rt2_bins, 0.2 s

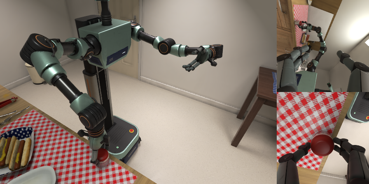R 455 -552 53, 0 0 -100, -34 94 0, 57, tips 0 -40 146, 12 35 147, -12 35 147. L 621 -39 335, -35 -94 3, 26 -6 96, 75, tips 0 47 145, 12 -45 147, -12 -45 147. Camera 800 -814 688, -42 68 -59, 84 54 1

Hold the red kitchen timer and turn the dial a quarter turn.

0 128 128 128 128 128 128 171 128 127 128 128 127 128 128 128 128 128 128 128 128 128 128 103 128 128 128 128 128 128 128 128 128
